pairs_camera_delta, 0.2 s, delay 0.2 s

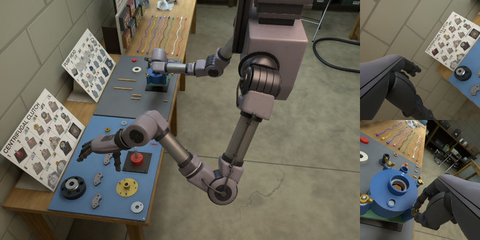R -91 -276 1832, -1 71 71, 37 -66 66, 0, tips 11 36 124, 21 56 125, 5 45 63, -12 43 55, -28 40 51. L -258 136 1009, -29 79 54, 91 40 -10, 96, tips 15 12 123, 26 -105 124, 5 -106 125, -16 -106 122, -40 -102 103. Base. Camera 1213, 0 -71 -70

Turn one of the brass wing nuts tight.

R: position x=+1 y=-4 z=-4 rotation rx=+0.2 ry=-4.7 rz=-5.1 grip=+1 thumb thumb_x=+0 thumb_y=-1 thumb_z=+0 index index_x=+0 index_y=+1 index_z=+0 middle middle_x=+0 middle_y=+0 middle_z=+0 ring ring_x=+0 ring_y=-1 ring_z=+1 little little_x=+0 little_y=+0 little_z=+0 | L: position x=+0 y=+0 z=+0 | base forward=+0 left=+0 turn_left=+0.0
